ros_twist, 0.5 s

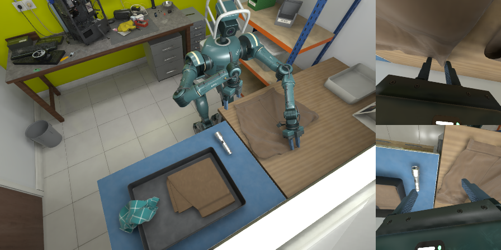R 408 -156 239, 15 6 -99, -36 93 0, 110. L 751 108 25, 68 -6 -73, 8 100 -1, 33. Base. Camera 905 -645 1021, -50 21 -84, 44 90 -4

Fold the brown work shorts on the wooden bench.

right_twist: {linear: {x: 0.000, y: 0.000, z: 0.000}, angular: {x: 0.00, y: 0.00, z: 0.00}}
right_gripper: {position: 0.110}
left_twist: {linear: {x: -0.010, y: 0.011, z: 0.105}, angular: {x: 0.01, y: 0.18, z: 0.00}}
left_gripper: {position: 0.063}
cmd_vel: {linear: {x: 0.000, y: 0.000}, angular: {z: 0.000}}
